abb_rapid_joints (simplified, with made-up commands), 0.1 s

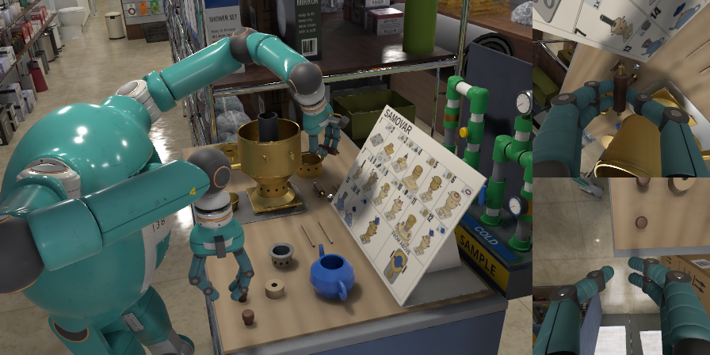R joints 93 93 -70 124 107 -89 32, 360 -304 143, 0 0 -100, 93 36 0, 18, tips 0 -18 146, 12 17 147, -12 17 147. L joints 115 52 -89 91 -90 100 -62, 524 201 184, 17 41 -90, -49 -75 -44, 12, tips 0 13 145, 12 -16 146, -12 -16 146. Torso joints 477. Base. Camera 564 -986 727, -15 87 -46, 99 13 -7
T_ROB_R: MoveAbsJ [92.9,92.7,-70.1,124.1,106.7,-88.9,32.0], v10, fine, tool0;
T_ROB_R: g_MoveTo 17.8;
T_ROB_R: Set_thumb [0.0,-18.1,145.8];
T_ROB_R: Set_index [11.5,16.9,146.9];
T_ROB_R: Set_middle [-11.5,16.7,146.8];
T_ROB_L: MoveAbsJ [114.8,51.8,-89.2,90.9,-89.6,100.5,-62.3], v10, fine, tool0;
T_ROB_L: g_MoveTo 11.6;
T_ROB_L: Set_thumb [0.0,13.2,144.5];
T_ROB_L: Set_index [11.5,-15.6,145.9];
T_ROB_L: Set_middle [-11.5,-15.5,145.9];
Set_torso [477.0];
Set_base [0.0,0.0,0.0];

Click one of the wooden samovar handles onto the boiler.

T_ROB_R: MoveAbsJ [93.0,92.9,-70.0,124.2,106.8,-88.9,31.9], v10, fine, tool0;
T_ROB_R: g_MoveTo 17.5;
T_ROB_R: Set_index [11.5,17.0,147.0];
T_ROB_R: Set_middle [-11.5,16.6,146.9];
T_ROB_L: MoveAbsJ [126.1,41.9,-98.8,81.5,-80.3,105.1,-50.2], v500, fine, tool0;
T_ROB_L: g_MoveTo 0.0;
T_ROB_L: Set_thumb [0.0,-6.0,134.7];
T_ROB_L: Set_index [11.5,-0.8,139.4];
T_ROB_L: Set_middle [-11.5,-0.7,139.4];
